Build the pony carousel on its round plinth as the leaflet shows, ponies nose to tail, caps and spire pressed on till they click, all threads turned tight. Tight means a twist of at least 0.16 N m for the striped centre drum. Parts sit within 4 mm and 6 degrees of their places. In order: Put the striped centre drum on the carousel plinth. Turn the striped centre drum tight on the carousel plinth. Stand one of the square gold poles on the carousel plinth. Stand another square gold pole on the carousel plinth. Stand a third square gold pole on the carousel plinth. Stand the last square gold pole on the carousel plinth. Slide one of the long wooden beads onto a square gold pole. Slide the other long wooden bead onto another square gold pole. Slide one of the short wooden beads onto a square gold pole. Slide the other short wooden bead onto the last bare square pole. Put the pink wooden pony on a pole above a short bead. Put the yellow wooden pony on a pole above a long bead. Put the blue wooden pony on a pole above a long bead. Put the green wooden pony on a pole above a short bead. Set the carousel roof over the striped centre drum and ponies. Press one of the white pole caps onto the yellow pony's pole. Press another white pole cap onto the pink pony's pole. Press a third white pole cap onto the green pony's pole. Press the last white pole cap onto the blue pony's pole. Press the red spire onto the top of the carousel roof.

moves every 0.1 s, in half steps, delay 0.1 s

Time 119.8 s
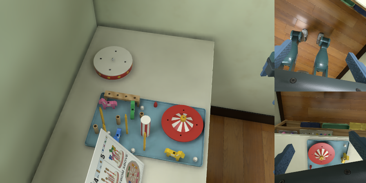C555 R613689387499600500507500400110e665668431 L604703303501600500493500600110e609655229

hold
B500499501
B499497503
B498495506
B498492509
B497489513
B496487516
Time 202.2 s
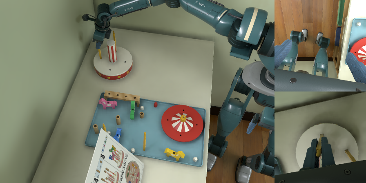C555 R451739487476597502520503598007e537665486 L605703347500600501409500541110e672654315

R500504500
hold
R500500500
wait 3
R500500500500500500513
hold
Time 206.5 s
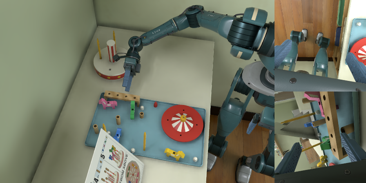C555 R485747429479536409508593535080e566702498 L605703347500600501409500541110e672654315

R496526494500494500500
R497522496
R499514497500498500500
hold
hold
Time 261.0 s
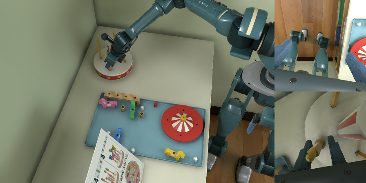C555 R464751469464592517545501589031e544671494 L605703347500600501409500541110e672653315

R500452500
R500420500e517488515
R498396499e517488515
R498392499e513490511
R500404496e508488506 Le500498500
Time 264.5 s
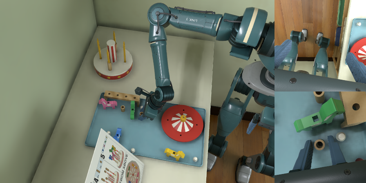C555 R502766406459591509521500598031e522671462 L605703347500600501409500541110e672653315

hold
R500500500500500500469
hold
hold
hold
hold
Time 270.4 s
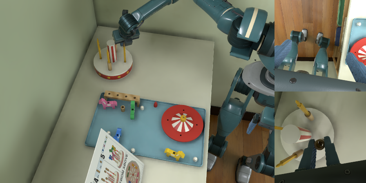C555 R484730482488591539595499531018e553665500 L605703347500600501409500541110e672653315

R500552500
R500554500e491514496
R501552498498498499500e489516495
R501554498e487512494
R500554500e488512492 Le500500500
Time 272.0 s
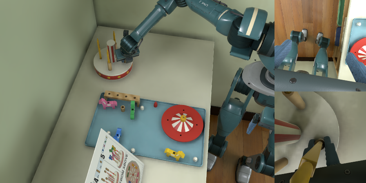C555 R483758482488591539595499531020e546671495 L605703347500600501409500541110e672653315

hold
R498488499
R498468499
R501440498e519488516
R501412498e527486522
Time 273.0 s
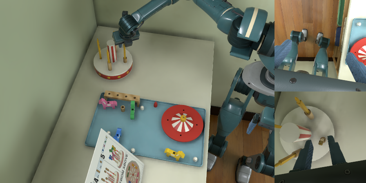C555 R484728481488592538595499532031e553665500 L605703347500600501409500541110e672653315

R499486448500502500500e475492483
R500512424500502500500e460504473
R499532403500504500500
R497542389500504500500
R500546384500504500500
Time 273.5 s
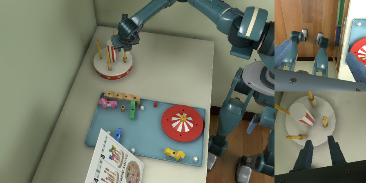C555 R483724466488591539596500530031e545665495 L605702347500600501409500541110e672653315

R500544384500504500497e433514429
R500544384500504500500
R500544384500504500500
R498544383
R500542393499502502500
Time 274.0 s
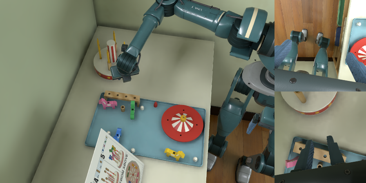C555 R483736434490591540597499526028e527668474 L605703347500600501409500541110e672654315

R499536408499504502500
R500530428
R500528446
R499530466500500500500
R499536479
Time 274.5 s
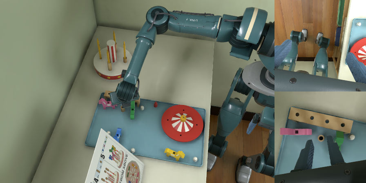C555 R483745412490591541597500523028e519671454 L605703347500600501409500541110e672654315

R501532489
hold
hold
hold
hold
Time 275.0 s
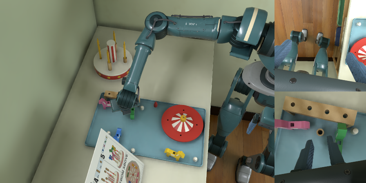C555 R484751409490591541597500523028e518673449 L605703347500600501409500541110e672654315

R497516505
R498532513
R497544519
R496548521
R496542521
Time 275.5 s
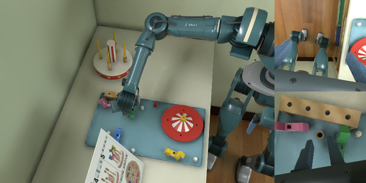C555 R483757411490591541597500523028e518674449 L605703347500600501409500541110e672654315

R496532516
R497524510
R498518508
R500510504
hold
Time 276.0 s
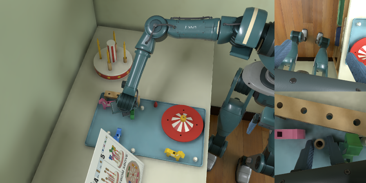C555 R482765415490591541597500523028e518676448 L605703347500600501409500541110e672654315

hold
R500500500500500500472
hold
hold
hold
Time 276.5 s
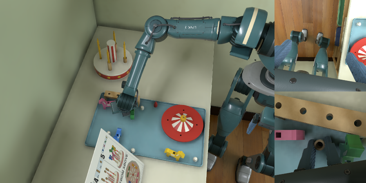C555 R482766415490591541597500523018e518676448 L605703347500600501409500541110e672654315

R500498500
R499488497
R502474492
R504460482
R506450474
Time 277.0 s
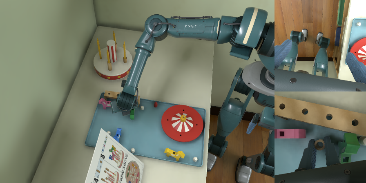C555 R482762414490591541597500523018e518675449 L605703347500600501409500541110e672654315

R505456476
R503466481
R502482492
hold
R500500500
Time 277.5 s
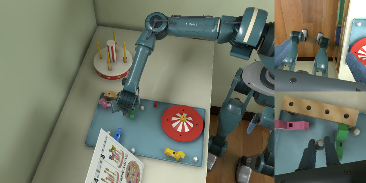C555 R483753409490591541597500523018e518673449 L605703347500600501409500541110e672654315

hold
R500498500
R498480504
R495458511
R487448531500502500500
R477448556500504500500
R467450580500506500500
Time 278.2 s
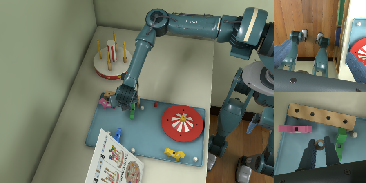C555 R482746413490591541597500523018e519671454 L605703347500600501409500541110e672654315

R460448594500508500500
R456446601500508500500
R457446604502508501500e525498553 Le500498500
R456448603502508501500
R456448603500508500500
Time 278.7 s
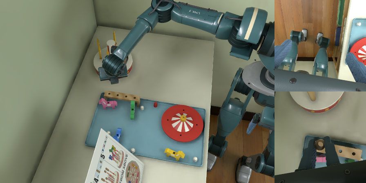C555 R472732437493591541599500517018e525668470 L605703347500600501409500541110e672654315

R457446604503506499500
R457446604502506501500
R456456606502508501500
R457468604502508501500
R461482592502506501500
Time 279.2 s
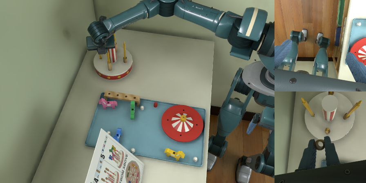C555 R460719465496591541600500510018e529668477 L605703347500600501409500541110e672654315

R468494573502504501500
R479508547
R488518525502502501500
R494516508
hold
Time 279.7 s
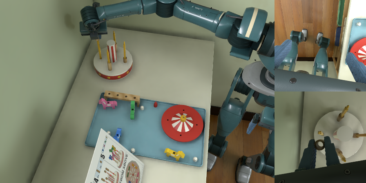C555 R453719482498591541600499506018e528667474 L605703347500600501409500541110e672654315

hold
hold
R501504512485500504500
R501510525472500506500e520508532
R502510532465500507500e520510532
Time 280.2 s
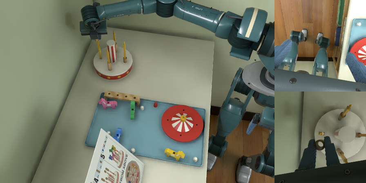C555 R453720484497594535600502505018e528667475 L605703346500600501409500541110e672654315

R499512529468500506500e517512524 Le500498500
R501516521475500505500
R501522512485500504500
R500524504
R499524502
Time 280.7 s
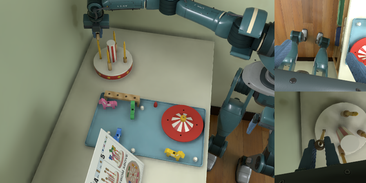C555 R453724489492599514600507504018e532670481 L605703347500600501409500541110e672654315

R500518500507500499500
R499512497515500496500
R498506495522500495500
R498504495528500494500
R500502496530500493500
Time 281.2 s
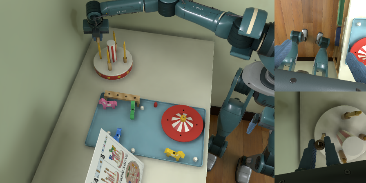C555 R452728489495596526600504505018e531670479 L605703347500600501409500541110e672654315

R500500496528500494500
R499500497517500497500
hold
hold
R500518500
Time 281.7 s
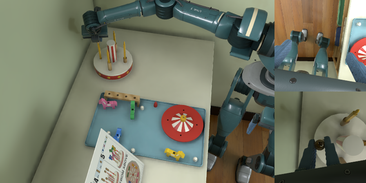C555 R452729488498591541600500505018e528669474 L605703347500600501409500541110e672654315

R500538500
R501550498
R501552498
R500550500498498499500
R500548500
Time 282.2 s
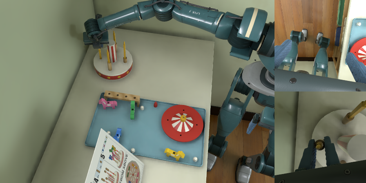C555 R452740488498591541600500505018e526670472 L605703347500600501409500541110e672654315

R498538499
R500524500
R500510500
hold
hold
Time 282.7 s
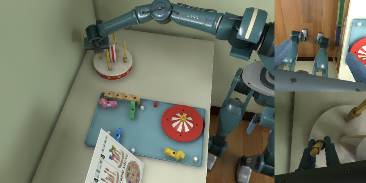C555 R452747487498591540600500506018e524671468 L605703347500600501409500541110e672654315

R500500500500500500513
hold
hold
hold
R500498500
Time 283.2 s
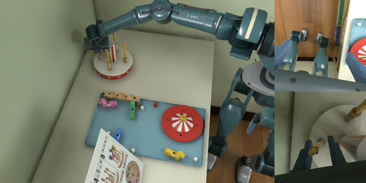C555 R452747487498591540600500506031e524671468 L605703347500600501409500541110e672654315

R501480498
R501458498
R501432498
R499414497e519496529
R499410493500498500500e515500523
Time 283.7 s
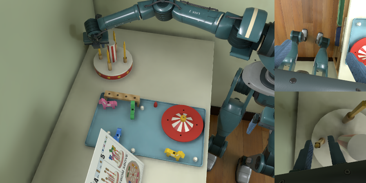C555 R452736487498592540600500506031e526669472 L605703347500600501409500541110e672654315

R501418485498492499500
R500442464494478499500
R503468441490462497503
R504490411487444494500
R509504388484430492500
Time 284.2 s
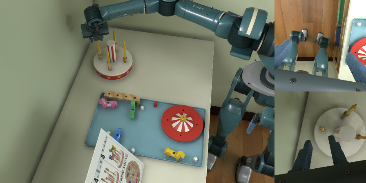C555 R453720478491594534596500527034e530669478 L605703347500600501409500541110e672654315

R510520377481424488500e505508503
R511532378481424484500e494508490
R511540378484424483500e483504476
R514544382487426482500e478500467
R516544383489426481500e471498454
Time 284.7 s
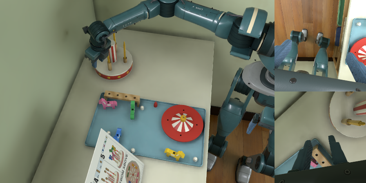C555 R456726446486598510556499583034e530670478 L605703347500600501409500541110e672654315

R517544385492428480500
R515538402495436482500
R512532421496448485500
R507530450498466490500
R504530473498482495500
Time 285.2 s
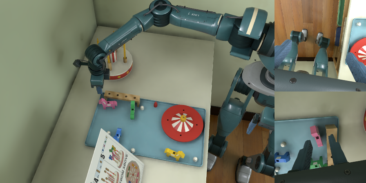C555 R460736420498600500502500600034e522669464 L605703347500600501409500541110e672654315

R502520492499492497500
hold
R500500500
hold
R500502500
R501522498
R499544497
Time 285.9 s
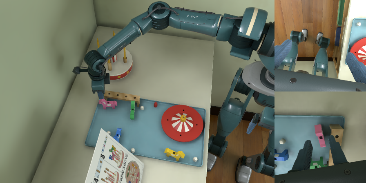C555 R460740418500600500496500600034e521669460 L605703347500600501409500541110e672654315

R500556496500502500500
R499554497
R501544498
R500530500
R500516500
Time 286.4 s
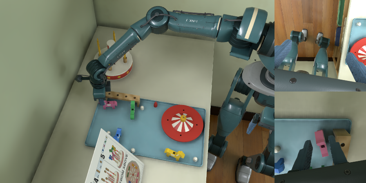C555 R460753417500600500498500600034e519671455 L605703347500600501409500541110e672654315

hold
hold
R502498501500500500466
hold
hold
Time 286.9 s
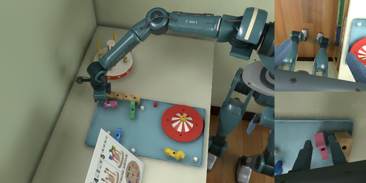C555 R460755417500600500498500600029e519672454 L605703347500600501409500541110e672654315

hold
hold
hold
R500498500
R498486499
R498468499
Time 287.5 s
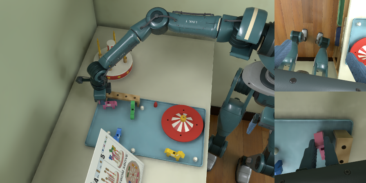C555 R460754417500600500498500600015e519672455 L605703347500600501409500541110e672654315

R500450500
R501438498
R500442500
R501456498
R500476500
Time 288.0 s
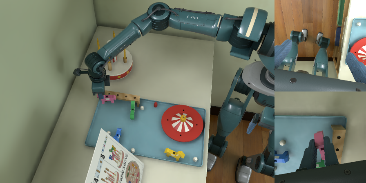C555 R460741417500600500497500600015e520670459 L605703347500600501409500541110e672654315

hold
hold
hold
R503488508500508500500
R507474521500518500500
R518464545500534500500
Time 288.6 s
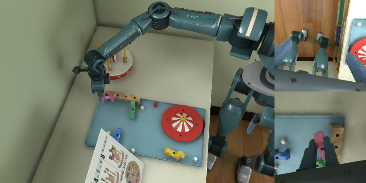C555 R460738418500600500499500600015e521669460 L605703347500600501409500541110e672654315

R527462567500550500500
R532456588500564500500e542510581 Le500500500
R534450597500572500500e549516580
R538450599500576500500e556514577
R539448602500578500500e552508566
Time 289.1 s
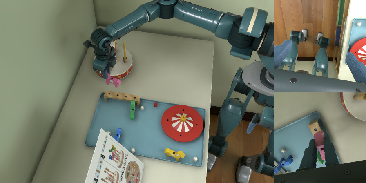C555 R467727437500600500546500589015e530671478 L605703347500600501409500541110e672654315

R537448601500578500500e555504561
R538448604498578499500e554502554
R537448601498576499500e554486549
R535450600500576500500e556460545 Le500496500
R533458590501568498500e549460536
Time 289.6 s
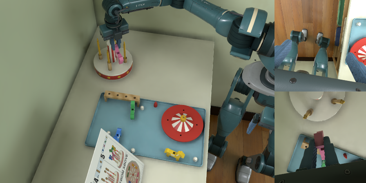C555 R477713464500600498593501536015e545671495 L605702347500600501409500541110e672654315

R528466579500558500500e548458528
R523480565500548500500e540468522
R520494550500538500500e528490516
R510514529500524500500
R505532518500512500500
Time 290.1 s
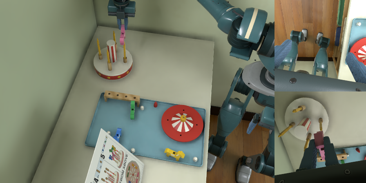C555 R484706484500600498599499486015e556662502 L605702347500600501409500541110e672653315

R502536505
R502532501
R500520500
hold
hold
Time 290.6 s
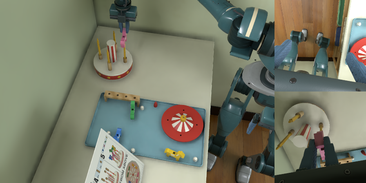C555 R485714486500600498598499480015e558664503 L605703347500600501409500541110e672653315

hold
R500510504
R499520506502500501500
R500522504
R501518503
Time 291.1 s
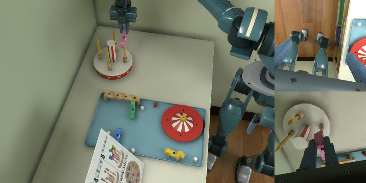C555 R485716487500600498598500480015e558665503 L605703347500600501409500541110e672653315

R500516500
R500516500
R500516500
R500516500
R500510500
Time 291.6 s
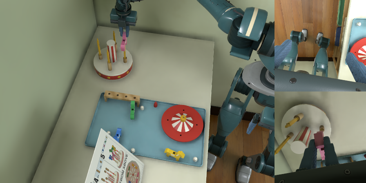C555 R485721487500600499598500480015e559666503 L605703347500600501409500541110e672653315

hold
hold
R500516500
R500534500e497516501
R500546500e499522497
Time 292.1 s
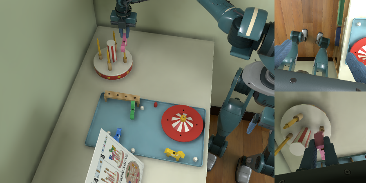C555 R485723487500600499598500480015e558667503 L605703347500600501409500541110e672653315

R501550498
R501552498500500500500
R502552501
R500548500
R501546498
